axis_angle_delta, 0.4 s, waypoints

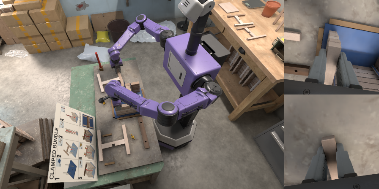R 431 -383 31, 0 0 -100, -100 4 0, 22. L 534 15 134, 0 0 -100, -18 -98 0, 23. Base. Camera 567 557 1042, -19 -52 -83, -93 38 -2

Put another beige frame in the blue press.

right position: 0.0 0.0 2.0; rotation: -0.13 -0.19 0.97 0.7; gripper: 0.0
left position: 0.0 0.0 0.0; rotation: 0.34 0.42 0.84 0.5; gripper: 4.3
base: 0.0 0.0 0.0
